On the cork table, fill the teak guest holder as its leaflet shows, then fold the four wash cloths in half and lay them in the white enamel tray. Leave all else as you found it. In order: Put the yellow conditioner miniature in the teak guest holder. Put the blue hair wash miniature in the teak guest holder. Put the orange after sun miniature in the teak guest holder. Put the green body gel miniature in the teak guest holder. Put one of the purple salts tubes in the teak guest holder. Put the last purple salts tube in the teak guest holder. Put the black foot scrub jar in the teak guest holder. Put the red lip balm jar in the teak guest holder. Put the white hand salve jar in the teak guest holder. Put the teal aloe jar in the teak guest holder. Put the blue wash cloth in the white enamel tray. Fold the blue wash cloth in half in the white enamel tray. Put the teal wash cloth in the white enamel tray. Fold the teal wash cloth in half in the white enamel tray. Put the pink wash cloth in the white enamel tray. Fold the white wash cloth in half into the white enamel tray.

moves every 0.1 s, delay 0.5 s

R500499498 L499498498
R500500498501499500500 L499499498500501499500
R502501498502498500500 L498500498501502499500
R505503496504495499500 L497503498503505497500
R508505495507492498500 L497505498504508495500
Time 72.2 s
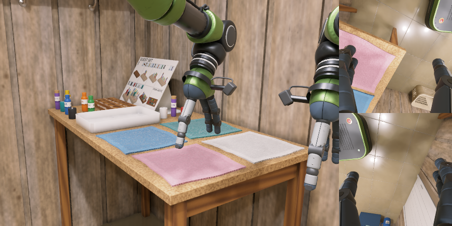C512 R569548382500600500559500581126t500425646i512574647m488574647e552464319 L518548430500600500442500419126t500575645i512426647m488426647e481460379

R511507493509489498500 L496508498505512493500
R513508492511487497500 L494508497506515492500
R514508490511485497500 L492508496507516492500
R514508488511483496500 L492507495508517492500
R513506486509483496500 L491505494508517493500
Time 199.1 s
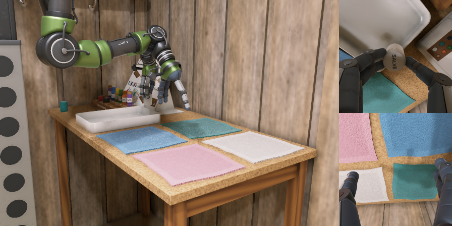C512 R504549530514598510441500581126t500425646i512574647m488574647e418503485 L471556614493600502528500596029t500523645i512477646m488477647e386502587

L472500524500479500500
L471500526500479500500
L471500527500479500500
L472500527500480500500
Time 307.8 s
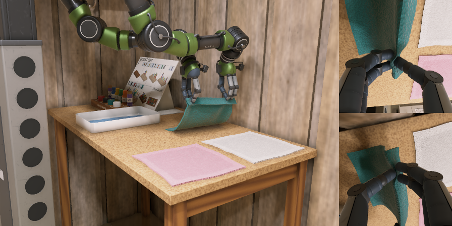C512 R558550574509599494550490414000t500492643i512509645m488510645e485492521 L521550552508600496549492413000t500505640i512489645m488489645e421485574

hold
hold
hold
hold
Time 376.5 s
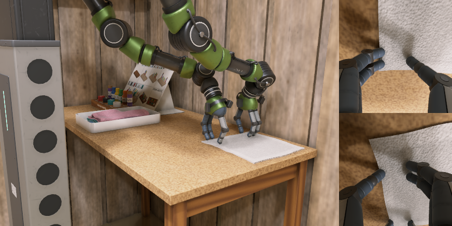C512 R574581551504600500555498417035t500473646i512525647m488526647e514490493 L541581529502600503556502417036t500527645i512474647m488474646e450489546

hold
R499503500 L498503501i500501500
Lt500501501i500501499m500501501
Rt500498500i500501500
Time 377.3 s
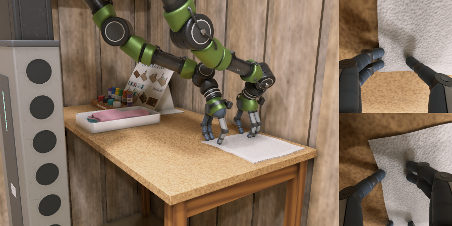C512 R574582551504600500555498417035t500474645i512526647m488526646e516489494 L541582529502600503556501417036t500526645i512473647m488473646e452488546

hold
Rt500502500i500498500m500497500 Lt500498499m500503499
Rt500511497i500491498m500491498 Lt500490497i500506499m500508498
Rt500519494i500485496m500485496 Lt500483494i500511497m500513496
Rt500519493i500484495m500484495 Lt500481493i500514496m500516495
Rt500517493i500485495m500481495 Lt500481492i500516495m500519494
R498502500t500507498i500492498m500488497 L499502500t500488496m500514497
R497501500t500499502i500498501m500495500 Lt500497501i500505500m500506500
R497501500t500497503i500500502m500498501 L498501500t500501503i500500502m500502502
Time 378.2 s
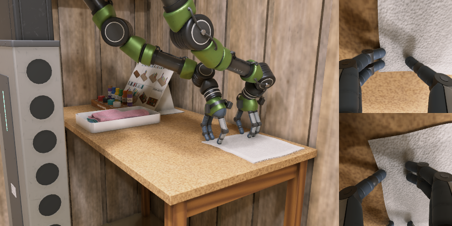C512 R574582551504600500555498417029t500478644i512522646m488525646e516489494 L541582529502600503556501417030t500523644i512476646m488475646e452488546

R497502500t500495503i500502502m500500502 L498503500t500503504i500499502m500500502
R498503500t500495503i500503502m500501502 Lt500504503
R498504500t500495503 Lt500504503i500498502m500499502
Rt500495503i500503502m500502502 Lt500504502
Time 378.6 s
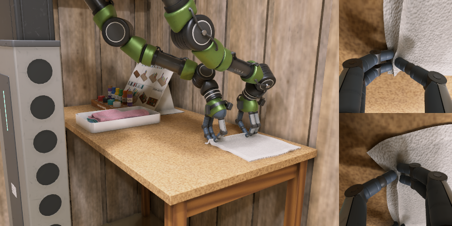C512 R575583551504600500555498417002t500493639i512510642m488512643e516489494 L541583529502600503556502417001t500507639i512489642m488489642e452488546

Ri500504502 Lt500505502i500497502m500498502
Rt500493503i500505502m500504502 L498504500t500506502i500495502m500496502
R498504500t500492503i500507502m500505502 Lt500509503i500494502m500494502
Rt500491503i500507502m500506502 Lt500509503i500493502m500493502
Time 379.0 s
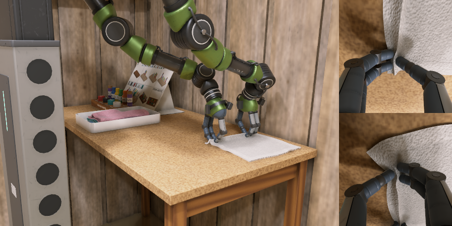C512 R574582551505600500555498417005t500490642i512511644m488513644e516489494 L541582529502600503556502417003t500509642i512488644m488489644e452488546

Rt500490503i500508502m500507503 L498503501t500509502i500492502m500492502
R498503500t500489503i500508502m500508503 Lt500510503i500492502m500491503
Rt500488503i500508502m500509503 L497504501t500510503i500492502m500491503
R498504499t500487503i500508502m500509503 Lt500510502i500492502m500491503
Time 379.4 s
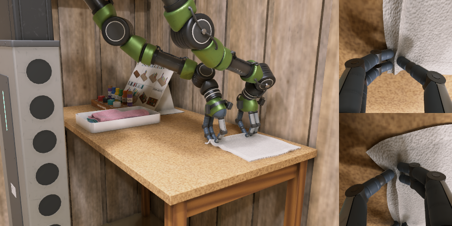C512 R574582551505600500555498417006t500489643i512511645m488513644e516489494 L541582529502600503556502417005t500511643i512488645m488488644e453488546

Rt500498502i500501501m500503502 Lt500502501i500499501m500497502
R498504499t500506499i500495499m500497500 Lt500494498i500505499m500503500
Rt500513495i500489496m500491497 L497504501t500487495i500511497m500508498
R498504499t500517493i500486495m500488496 Lt500482493i500514495m500512496
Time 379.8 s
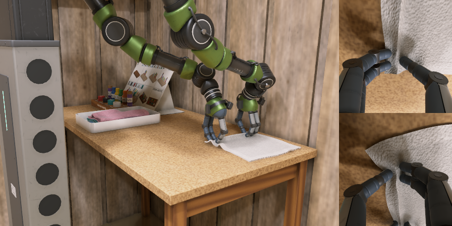C512 R574582551504600500555498417012t500486644i512516645m488514645e516489494 L541582529502600503556501417014t500516644i512484645m488486645e453488546

Rt500519491i500484494m500483494 Lt500482491i500516494m500515494
Rt500513494i500488496 Lt500486493i500513495m500515494
Rt500514493i500487495m500484494 Lt500486493i500513495m500515495
R497503500t500515492i500486495m500484494 Li500513495m500515495
Rm500484494 L498503500i500514494
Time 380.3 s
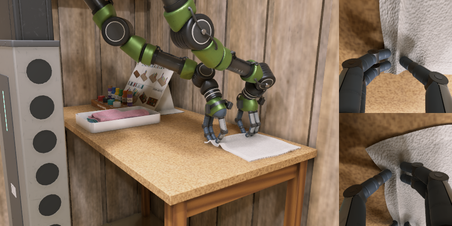C512 R574582551505600501555498417010t500487643i512514645m488515645e516489494 L541582529502600503556501417010t500513643i512485645m488486645e452488546

Ri500486494 Lt500485492m500515494
hold
R497504501501500501500
Rt500516492
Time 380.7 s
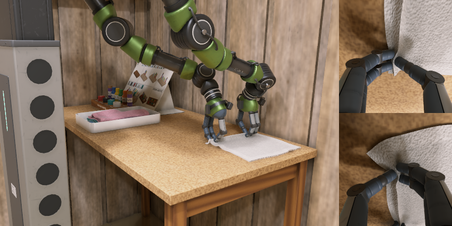C512 R575582551505600500555498417000t500493641i512509644m488511644e516489494 L541582529502600504556502417000t500507641i512490644m488489644e452488546

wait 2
R496502501m500484494 L498501499
R496499500 L498499499499501500500
R496493500500501500500m500483493 L497493500i500514494
R496487501t500516491i500485494 L497487500499502500500
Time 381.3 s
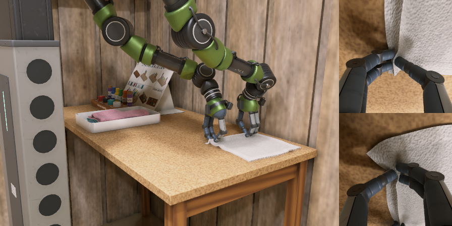C512 R575582551504600501556498417000t500494641i512509644m488511644e517489494 L541582529502600504556502417000t500507641i512490644m488490644e453488546

R495480501500501500500 L495480501i500514494m500514494
R494476501 L494476501500501499500
R493474502t500517491 L493475502
R493475502499500500500m500484493 L493476502499500499500t500484492m500514494
R495478502 L494479502i500514494
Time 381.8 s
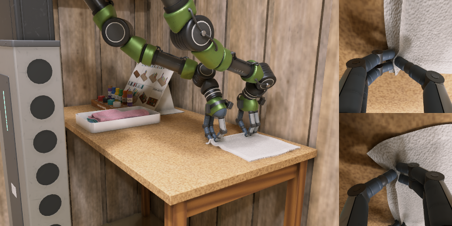C512 R574581551504600500555498417000t500493642i512509644m488510645e515490493 L541581529502600503555501417000t500507641i512491644m488491644e452489546

R496483502 L495483502
R496488502 L497487502i500515494
R497492501 L497492501i500515493m500515493
Ri500485493
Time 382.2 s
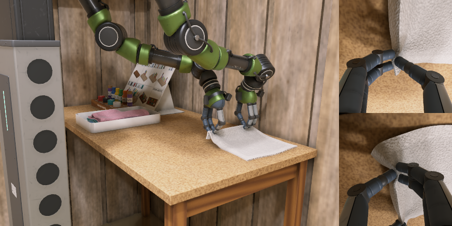C512 R573573551504600500555498416000t500493642i512509645m488510645e511493491 L539573529503600503554501416000t500507641i512491644m488491644e446492546

R499498500500500499500 L498498500
hold
hold
hold
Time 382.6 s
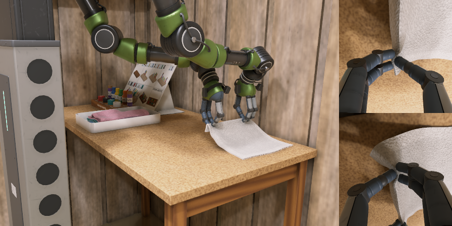C512 R571568552504600500555498416000t500493642i512509645m488510645e508494490 L538567530503600502554500416000t500507641i512491645m488491644e442494547

R498499500
R498497500 L499497500
R498490500e502491501 L498491500e501492501
R499481500e502482502 L498482500e501483501
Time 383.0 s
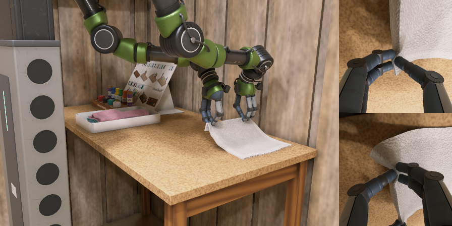C512 R571567552504600500555497416000t500493642i512509645m488510645e508494490 L538567530503600502554500416000t500507641i512491645m488491644e442495547

R499473501e502475502 L498473500e501476501
R499469500e502474501 L498469500e501474501
R498469500e501474501 L498470500e501474501
R499471500e502473501 L499472500e501474501
R499475500e502473502 L499475500e502474500
R499478500e503473502 L499478500e502474500
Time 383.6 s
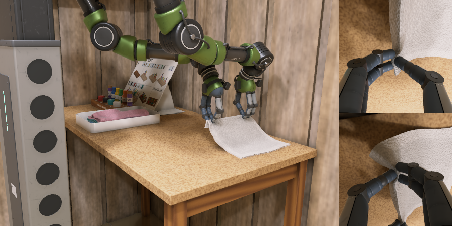C512 R571564552504600500555497416000t500493642i512509645m488510645e507492490 L538564530503600502554500416000t500507641i512491645m488491644e441492547

R498485500e503476502 L499485500e503477500
hold
hold
L498499500
